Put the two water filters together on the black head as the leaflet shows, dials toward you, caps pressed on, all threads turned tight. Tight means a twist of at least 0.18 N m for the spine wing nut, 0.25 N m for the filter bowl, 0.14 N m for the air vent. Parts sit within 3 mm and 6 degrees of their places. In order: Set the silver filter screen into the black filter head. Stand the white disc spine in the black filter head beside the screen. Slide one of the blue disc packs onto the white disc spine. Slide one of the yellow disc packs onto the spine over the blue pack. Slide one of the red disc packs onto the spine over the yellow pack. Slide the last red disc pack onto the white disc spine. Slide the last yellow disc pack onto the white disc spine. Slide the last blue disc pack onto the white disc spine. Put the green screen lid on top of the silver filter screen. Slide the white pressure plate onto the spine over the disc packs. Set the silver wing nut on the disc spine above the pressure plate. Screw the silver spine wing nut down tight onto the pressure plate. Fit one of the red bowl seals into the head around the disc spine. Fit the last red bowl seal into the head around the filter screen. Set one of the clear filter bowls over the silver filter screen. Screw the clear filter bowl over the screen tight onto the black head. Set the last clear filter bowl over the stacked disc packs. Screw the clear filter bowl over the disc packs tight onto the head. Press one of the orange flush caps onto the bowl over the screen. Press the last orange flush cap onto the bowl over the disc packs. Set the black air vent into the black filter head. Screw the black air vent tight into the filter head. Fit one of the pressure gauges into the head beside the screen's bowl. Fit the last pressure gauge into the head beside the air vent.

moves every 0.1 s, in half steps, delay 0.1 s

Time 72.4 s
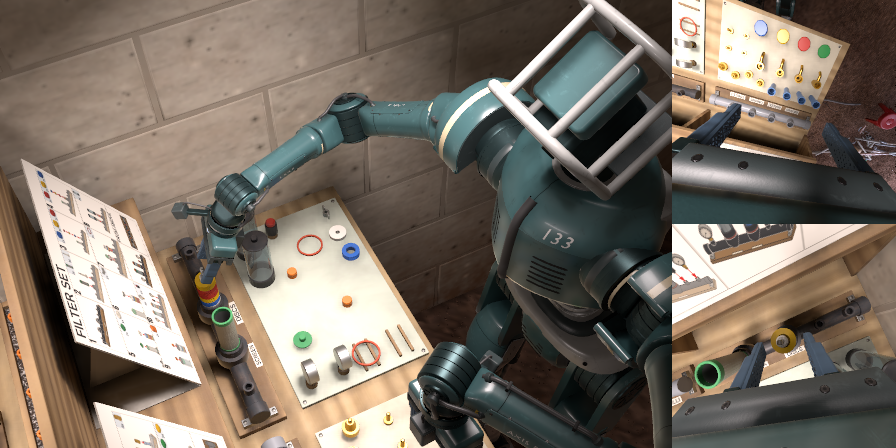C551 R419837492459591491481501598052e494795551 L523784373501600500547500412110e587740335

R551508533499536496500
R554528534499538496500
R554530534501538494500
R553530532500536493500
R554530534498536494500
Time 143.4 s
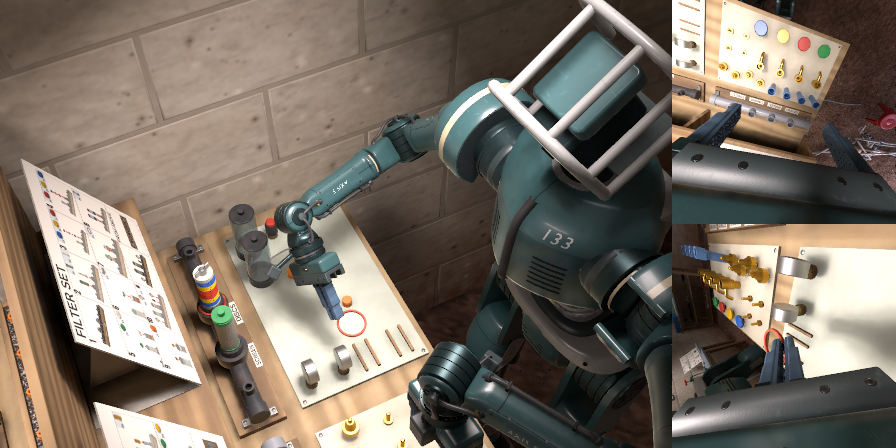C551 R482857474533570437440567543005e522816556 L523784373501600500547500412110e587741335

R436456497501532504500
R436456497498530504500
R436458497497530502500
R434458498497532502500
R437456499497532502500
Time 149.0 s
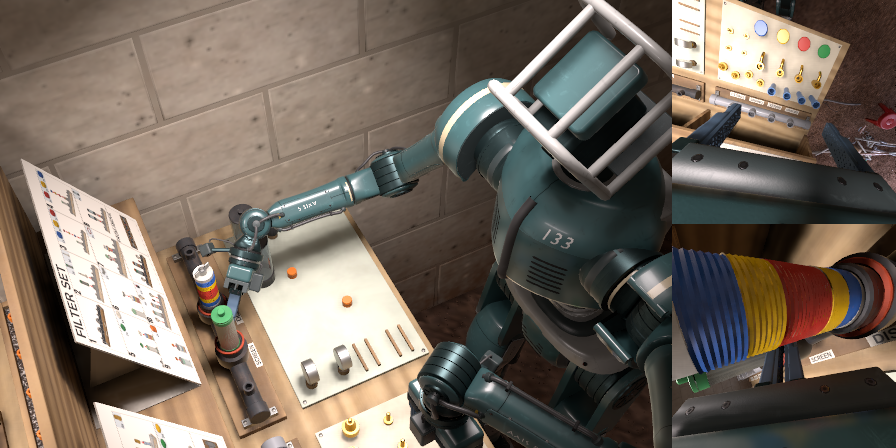C551 R428863472471557423496579561005e515823538 L523784373501600500547500412110e587740335

R500500500500500500510
R501500502500500500504
hold
R501500504
R500502507
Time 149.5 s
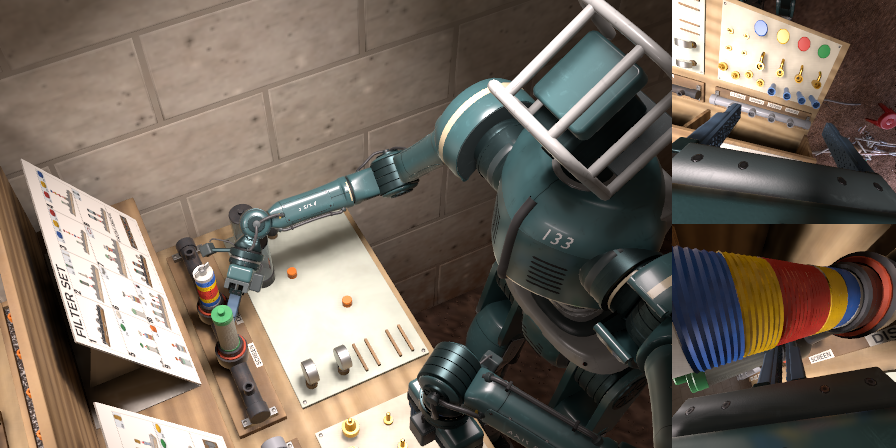C551 R428863472471557423496579561007e515824538 L523784373501600500547500412110e587740335

R500508507
R499510503
R500506500
R500502500500500500504
R502494503
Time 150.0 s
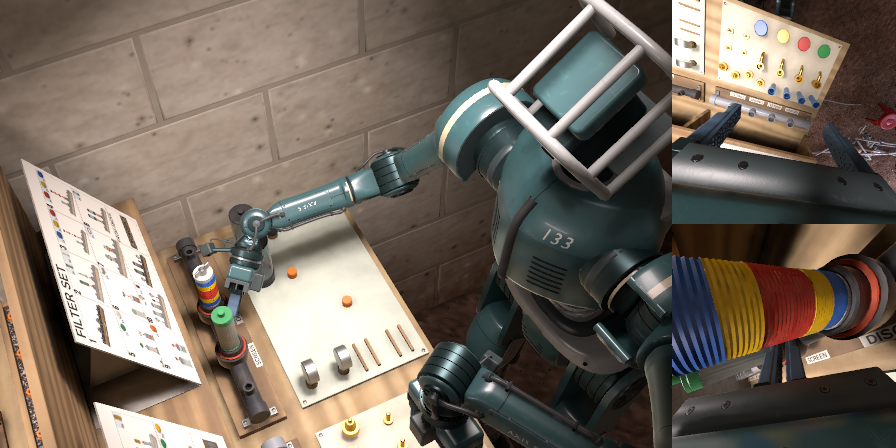C551 R428865473471557423496579561007e515824538 L523784373501600500547500412110e587740335

R503488508
R504484514
R507484517
R509484521
R509484521
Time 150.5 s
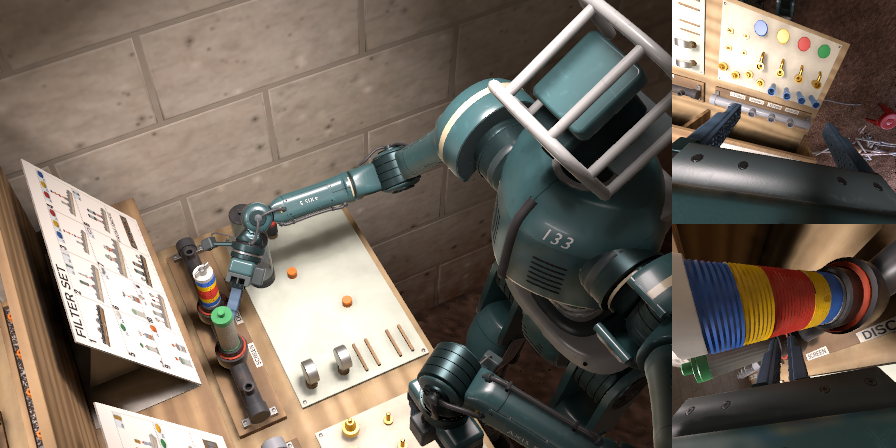C551 R429862476471557423496579561011e516823541 L523784373501600500547500412110e587740335

R506490513
R502496503
hold
hold
R501476504504496502540e499496506
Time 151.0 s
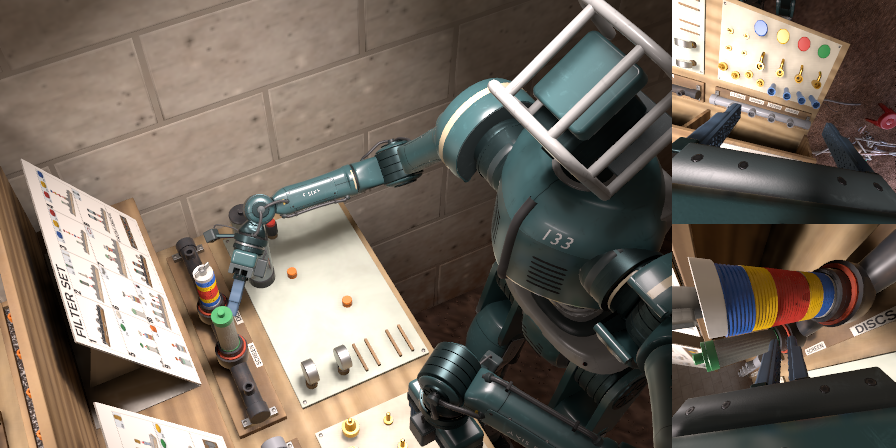C551 R430860479471557423496579561011e517822544 L523784373501600500547500412110e587740335

R502454511508494504540
R504456521514488507540
R510476529518482510540
R510486534522478512540
R510488534524476511500
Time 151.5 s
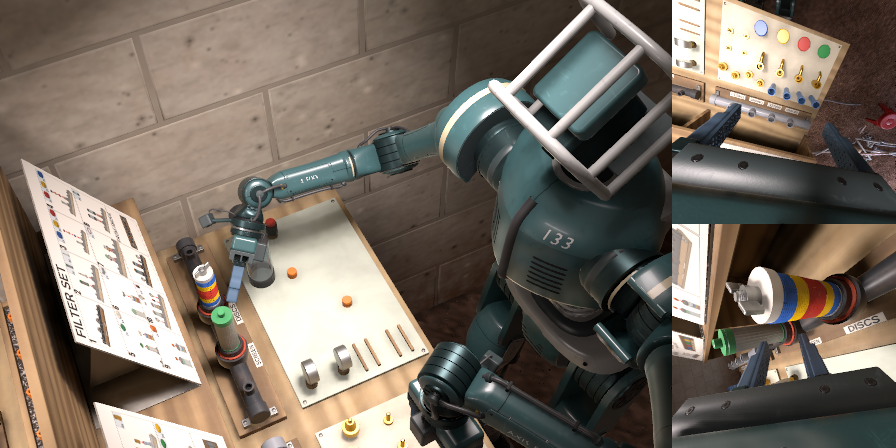C551 R431852484475564427485572568044e516818549 L523784373501600500547500412110e587740335

R510486534525476510500
R510486534524476508500
R510488537526476507500
R510488537526476507500
R510486537526476507500
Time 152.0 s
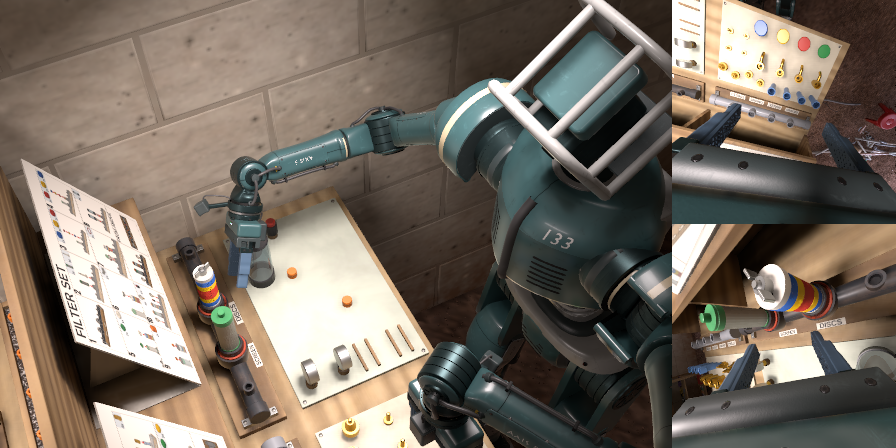C551 R434848493484577439464553577071e512810556 L523784373501600500547500412110e587740335

R510486537525476505500
R510486537527476504500
R510486537528476503500
R510486537528476503500
R508486538527476501500
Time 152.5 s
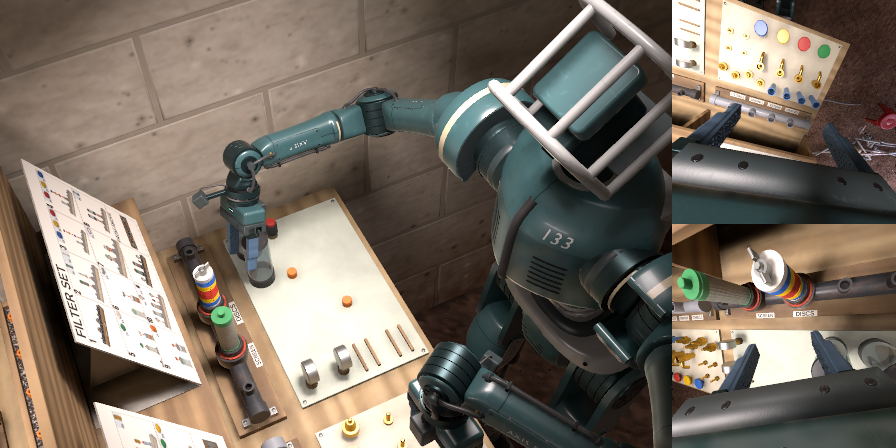C551 R436845502491589456445532577071e508801560 L523784373501600500547500412110e587740335

R509486539529476500500
R509486539529478500500
R509484539529478500500
R509484539531476499500
R508484538529476497500
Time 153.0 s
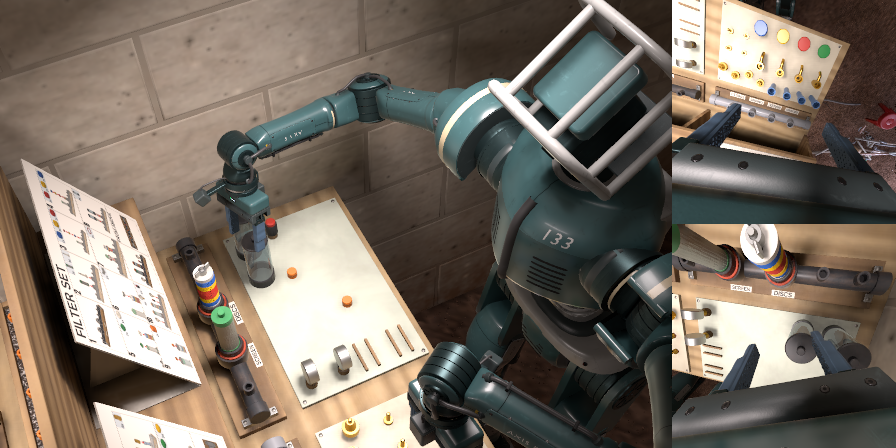C551 R439841512498598479429513569071e505794563 L523784373501600500547500412110e587740335

R508488538529478497500
R506508527521484498500
R504528517513490498500
R503526508
R501510502
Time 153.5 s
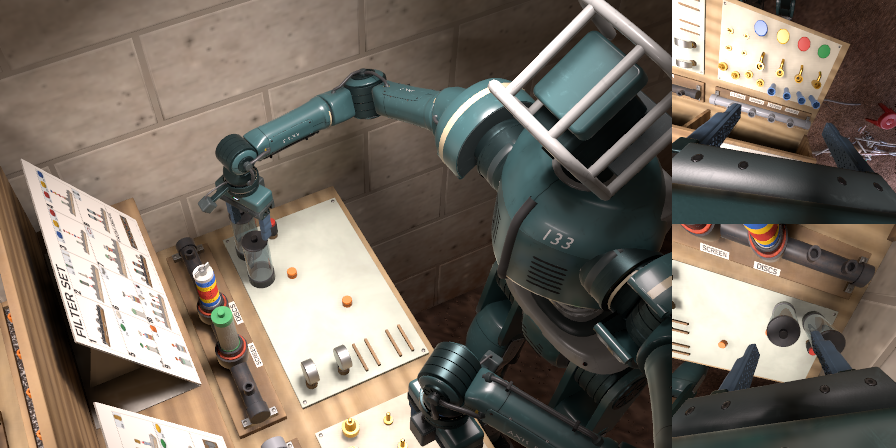C551 R441843519501600498419502559071e502790563 L523784373501600500547500412110e587740335

hold
hold
R499520498
R499542498
R502554499e506526491
R500550500
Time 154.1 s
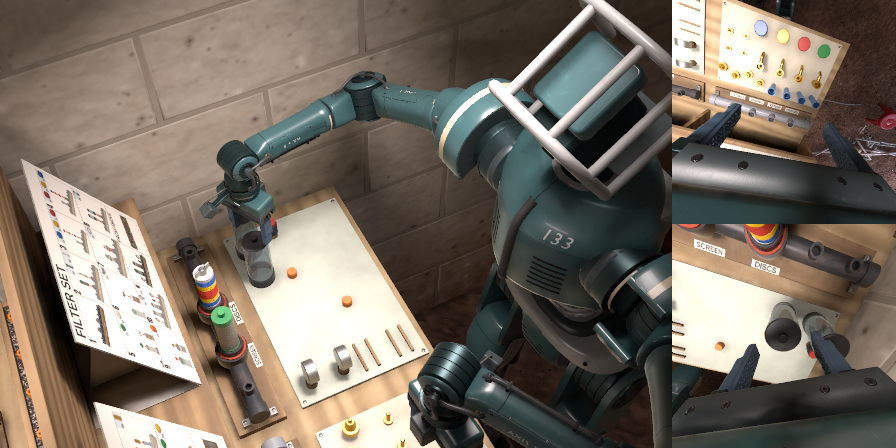C551 R440847519501600498419502559071e503792562 L523784373500600500547500412110e587740335

R500544500
R500538500
R501524502
hold
hold
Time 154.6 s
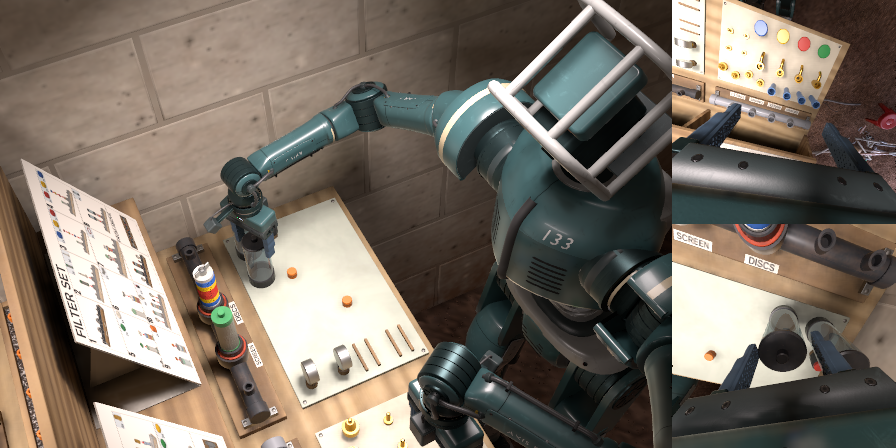C551 R441858519501600498419502559071e504797560 L523784373501600500547500412110e587741335

R501500497501500502482
hold
R500500500500500500500
hold
hold
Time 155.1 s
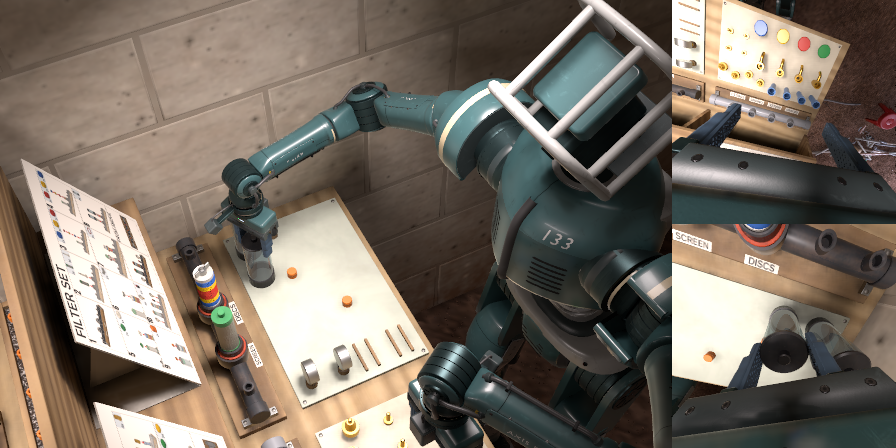C551 R441858519500600498419501559056e504797560 L523784373501600500547500412110e587741335

hold
R499474496500498500500
R498446489500494500500
R493426468500482500500
R489424447500470500500
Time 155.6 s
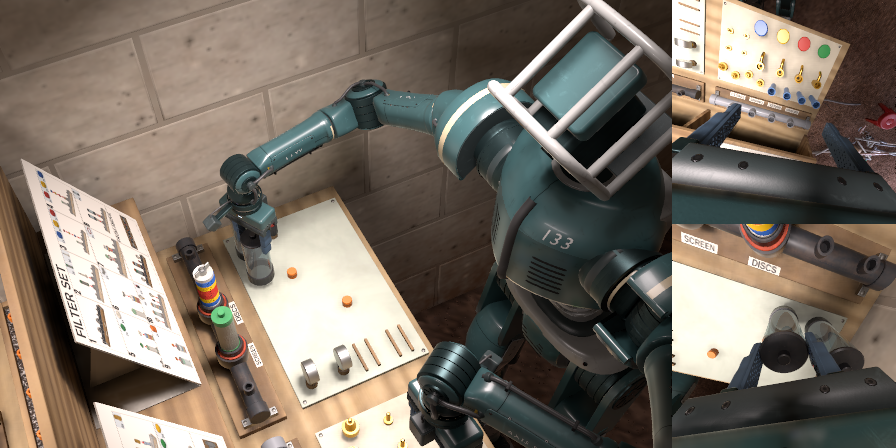C551 R440853518501600498418502557056e503795561 L523784373501600500547500412110e587741335

R487422434500464500500
R487422434500464500500
R487422434500464500500e455480458
R486422432500462500500e451458463
R487424434500464500500e452448464
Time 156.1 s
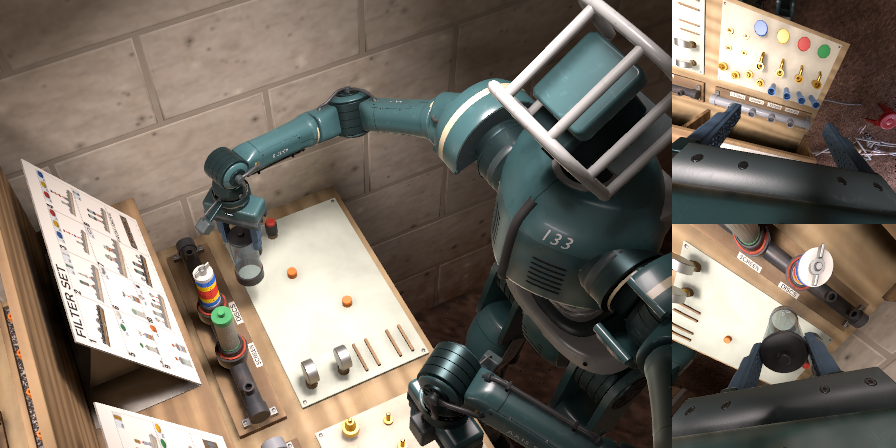C551 R437832503501600499405501530056e493792552 L523784373501600500547500412110e587741335

R487422434500464500500e453442462
R486422432497464499500e455440458
R486422435497464499500e460442454
R486422435498464501500e464438452
R486422432500462500500e467432447
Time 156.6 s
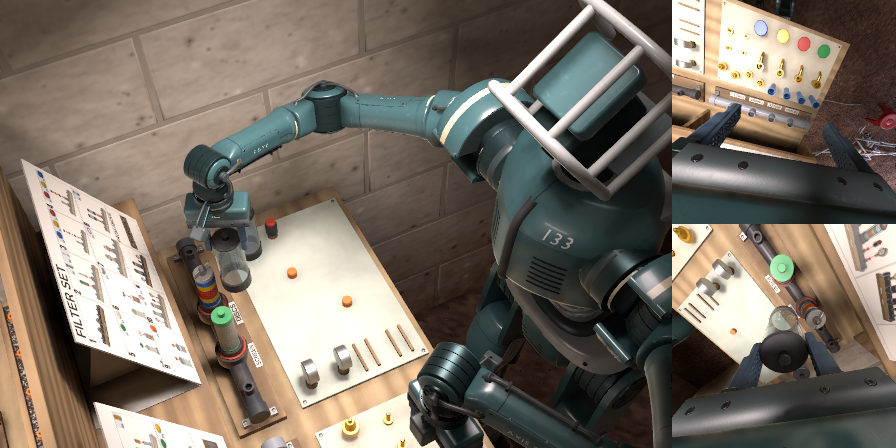C551 R434812485501600498400501497056e482778541 L523784373501600500547500412110e587740335

R487424434500464500500e472428447
R487430434498464501500e476428446
R487468441498468501500e485460452
R489506450498472501500e490490459
R492538469500484500500
